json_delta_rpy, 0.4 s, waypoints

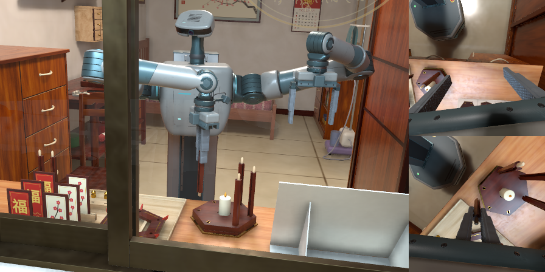R 506 11 192, -1 -1 -100, 92 40 -1, 17. L 463 379 322, 0 0 -100, 0 100 0, 128. Base. Camera 1818 -69 655, -96 6 -28, 5 100 4

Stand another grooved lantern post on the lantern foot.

{"right": {"position": {"x": 1.9, "y": 50.5, "z": -12.6}, "rotation": {"roll": 0.5, "pitch": -0.7, "yaw": -4.7}, "grip": 0.00}, "left": {"position": {"x": -0.1, "y": -0.4, "z": 0.2}}, "base": {"forward": -0.2, "left": 0.0, "turn_left": 0.0}}
